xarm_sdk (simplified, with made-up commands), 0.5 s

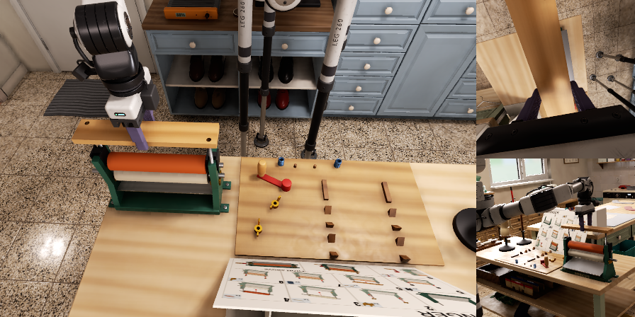R 732 -126 255, 0 0 -100, -94 -33 0, 55. Base. Camera 1031 214 707, -55 -25 -80, -38 92 -2
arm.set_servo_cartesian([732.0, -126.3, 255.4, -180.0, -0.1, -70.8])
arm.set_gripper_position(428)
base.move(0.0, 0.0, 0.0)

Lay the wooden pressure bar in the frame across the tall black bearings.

arm.set_servo_cartesian([732.0, -126.1, 250.1, -180.0, -0.1, -70.8])
arm.set_gripper_position(359)
base.move(-0.1, 0.2, 0.0)
